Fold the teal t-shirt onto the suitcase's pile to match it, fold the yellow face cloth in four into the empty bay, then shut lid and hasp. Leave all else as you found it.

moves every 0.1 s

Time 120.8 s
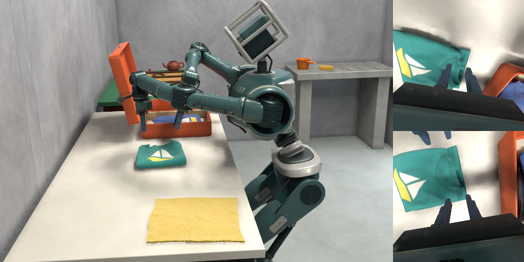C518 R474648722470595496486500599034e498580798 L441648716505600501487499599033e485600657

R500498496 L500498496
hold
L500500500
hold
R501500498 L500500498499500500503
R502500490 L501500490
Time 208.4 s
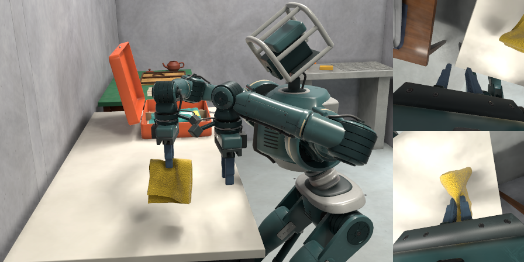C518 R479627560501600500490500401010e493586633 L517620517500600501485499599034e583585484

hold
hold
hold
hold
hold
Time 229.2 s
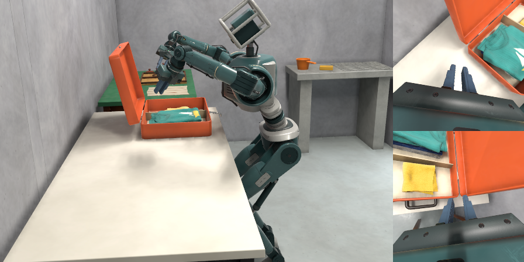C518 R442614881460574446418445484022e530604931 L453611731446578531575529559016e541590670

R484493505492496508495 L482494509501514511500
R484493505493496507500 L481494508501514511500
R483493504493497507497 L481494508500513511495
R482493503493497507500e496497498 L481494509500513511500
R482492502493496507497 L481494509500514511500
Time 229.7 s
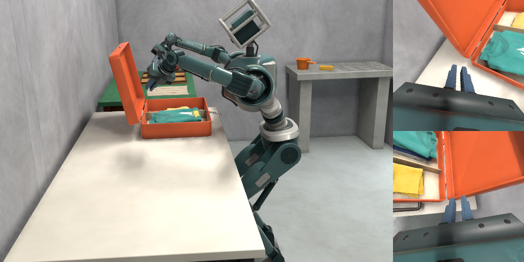C518 R433610883455560434428432487011e528604931 L443608737441566548581545538011e537591670

R481491502492496507500 L480493508501514511500
R481493501492497507500 L479493508501513511500
R480493500493497507500 L478494509500514511500
R479492499493497507497 L478493510500514510497
R478491497494498505500 L476493510500511509500
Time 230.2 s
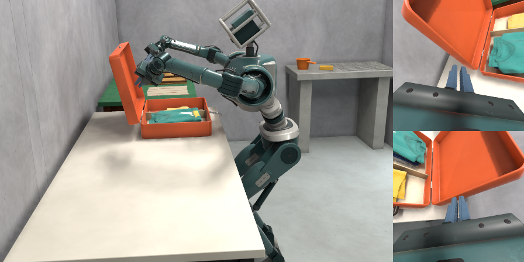C518 R422606884453544424438422493005e521603928 L431604742444554563578560518005e529593673

R477492496496498504500 L475493510500509508500e477497511
R474491494498499503500 L474494509500508506500e476496513
R473492492498499502495 L472494509500507506495
R473492491 L472494509500506505500
R475493491499500501500 L474494508500505504500
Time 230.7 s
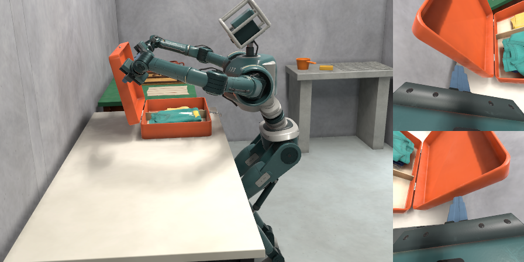C518 R407601880453539421441419495000e506601920 L416601748448548571573568508000e515592681

R480493493499500501500 L479495506500504504500
R484495494499500501500 L484496505500503503500
R492498497499500501500 L491498503500502502500
R498499499 L498499501
hold
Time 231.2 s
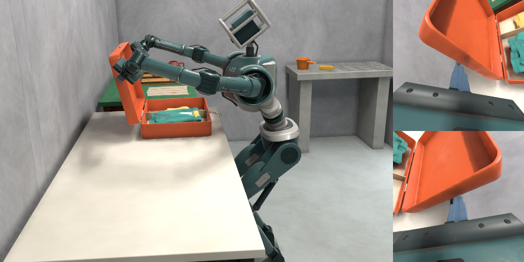C518 R402599878453537420443418496000e500600914 L410599750450545574571571504000e508593686

R500500500
hold
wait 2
R500500498 L500500502
R500500495 L500500504
R500500494 L499500506
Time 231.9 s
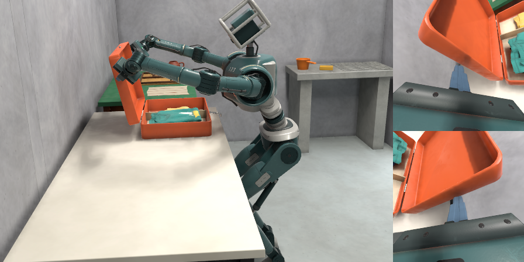C518 R402599877453537420443418496000e500600914 L410599750450545574571571505000e508592686

R501500494 L499500506
R501500495 L500500506500499500500
R500499495 L500500505
R500499494 L500500505
R501500492 L499501505
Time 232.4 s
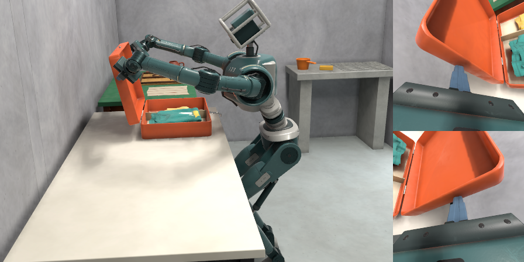C518 R402599875452537420443418497000e500600915 L410599754449545573571571505000e507592687

R501500493
hold
R500500499 L500500500
hold
R500500499500500500500
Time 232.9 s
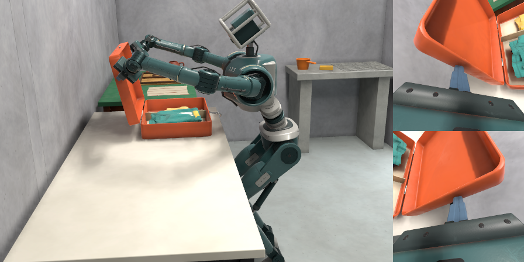C518 R402599875452537420443418496000e500600915 L410599754449545573570571505000e507592687

R500500499
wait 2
R500500498 L500500501
R500500495 L500500504
R500500493 L500500506
R501500491 L500500508
R501500490 L500500509
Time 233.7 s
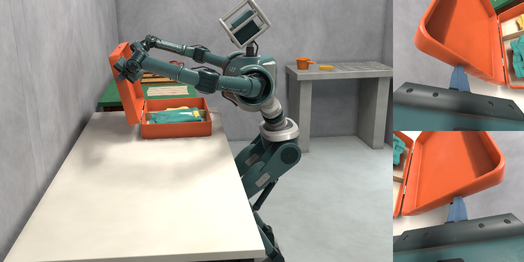C518 R402599875451537421443418497000e501600915 L410600754448546572570571506000e507592687

R501499489
L501499510
hold
R501500488 L501500511
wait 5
R502499489 L503500511
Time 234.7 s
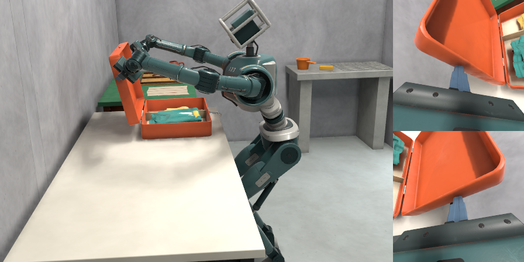C518 R402599875451537421443418497000e501600915 L410599754448546572570571506000e507591687

R505498489 L505499511501502499500
R509497489500497499500 L508497511501502498500
R512496489500497498500 L512497512501502498500
R515496489500498497500 L516497512501502498500
R519496490499498497500 L519496512501502497500
